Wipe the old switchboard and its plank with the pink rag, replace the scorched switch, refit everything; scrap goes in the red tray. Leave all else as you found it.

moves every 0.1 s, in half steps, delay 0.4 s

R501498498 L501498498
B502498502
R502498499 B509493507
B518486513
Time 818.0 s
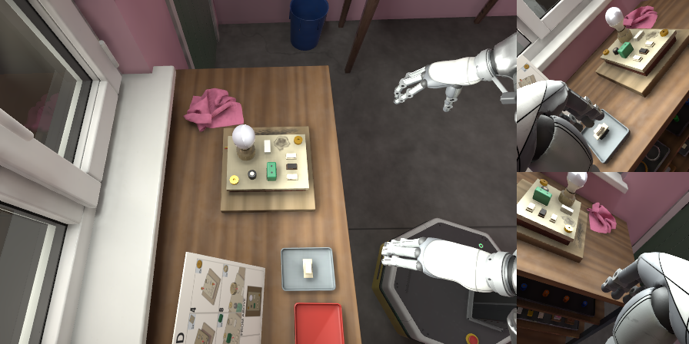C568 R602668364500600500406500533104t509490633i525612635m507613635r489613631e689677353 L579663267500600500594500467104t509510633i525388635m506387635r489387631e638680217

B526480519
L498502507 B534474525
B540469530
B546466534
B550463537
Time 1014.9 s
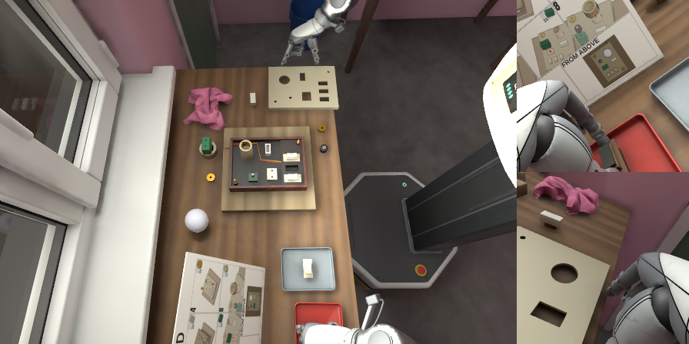C568 R531713438500597474400502504073t509490633i516611635m507547580r489544571e613605477 L530707230501600500600499501015t515472634i517429636m507452568r489454560e591599174

Lt498510500i499486500m500502508
Lt499505500i500491499m500502508r500501506
Li500498500m500500506r500501506
Lt500499500i500502500m500499504r500501506
Lm500499503
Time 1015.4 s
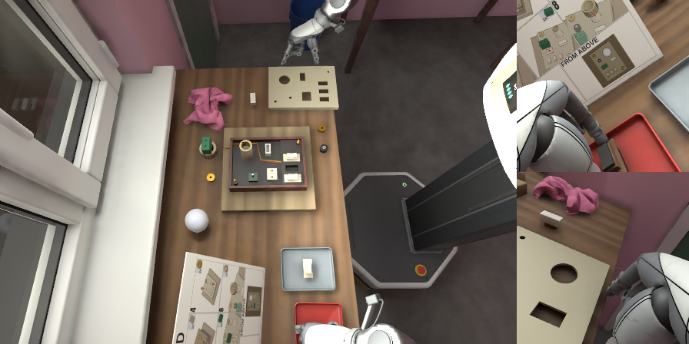C568 R531713438501597474400502504073t509490633i516611635m507547580r489544571e613605477 L530708230500600500600500501024t514477634i516422636m507452571r489455562e591599174

hold
hold
L500458508501508502500
L501424518501520502500
L501438533500544500500
L501472546500566500500e487472504
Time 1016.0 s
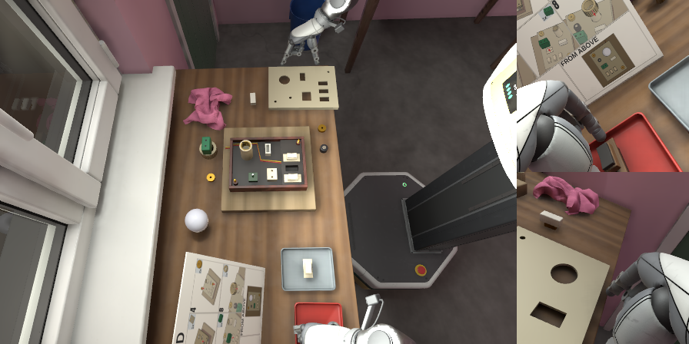C568 R531713438501597474400502504073t509490633i516611635m507547580r489544571e613605477 L530708230501600500600499501029t514480634i516418636m507453580r489457571e591599174

L500490556502574499500e470484511
L498494563502576499500
L498494565502578499500
L501494566502578499500
L501492566502576499500
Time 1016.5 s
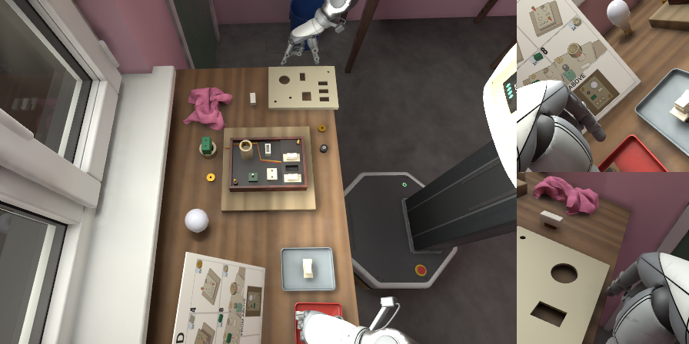C568 R531713438500597474400502504073t509490633i516611635m507547580r489544571e613605477 L530696237500600500596500471029t514480634i516418636m507453580r489457571e592590173

L500492565499576498500
L499492563499578498500
L500494556499572498500
L500496535499546498500
hold
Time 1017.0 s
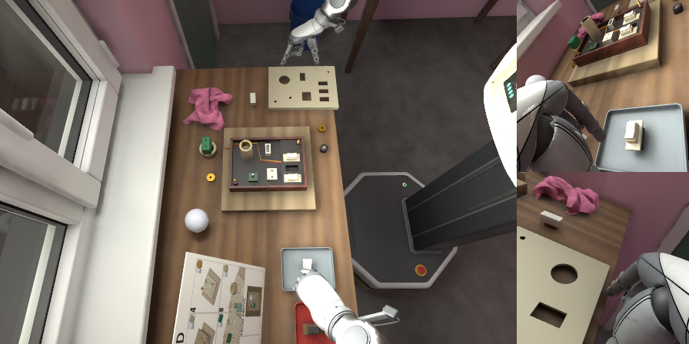C568 R531713438501597474400502504073t509490633i516611635m507547580r489544571e613605476 L529695254499600501553501415029t514480634i516418636m507453580r489457571e578586180

hold
hold
hold
hold
L500536500
